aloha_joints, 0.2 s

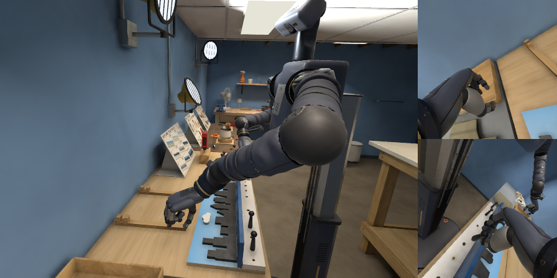R joints -25 58 -16 137 81 -63 -67, 191 -159 208, -4 16 -99, -21 96 17, 14, tips 16 31 124, 23 60 126, 6 60 125, -10 43 56, -22 42 51. L joints 66 72 -111 123 5 -57 101, 443 317 183, 11 2 -99, -98 -18 -11, 19, tips 15 -23 124, 16 -70 125, 6 -43 74, -10 -40 66, -22 -39 60. Torso joints 928. Base. Camera 310 877 614, 8 -96 -27, -100 -9 4
[1.147, 1.252, -1.930, 2.140, 0.079, -0.987, 1.763, 0.20, 0.015, -0.023, 0.124, 0.016, -0.070, 0.125, 0.006, -0.043, 0.074, -0.010, -0.040, 0.066, -0.022, -0.039, 0.060, -0.429, 1.018, -0.280, 2.396, 1.420, -1.102, -1.175, 0.15, 0.016, 0.031, 0.124, 0.023, 0.060, 0.126, 0.006, 0.060, 0.125, -0.010, 0.043, 0.056, -0.022, 0.042, 0.051, 0.928, 0.000, 0.000, 0.000]

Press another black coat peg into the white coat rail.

[1.150, 1.254, -1.929, 2.141, 0.083, -0.984, 1.759, 0.20, 0.015, -0.022, 0.124, 0.015, -0.070, 0.125, 0.006, -0.043, 0.074, -0.010, -0.040, 0.065, -0.021, -0.039, 0.060, -0.271, 0.792, -0.536, 2.373, 1.122, -1.209, -1.035, 0.00, 0.017, 0.048, 0.119, 0.022, 0.051, 0.123, 0.006, 0.052, 0.122, -0.011, 0.042, 0.056, -0.021, 0.041, 0.052, 0.927, 0.000, 0.000, 0.000]
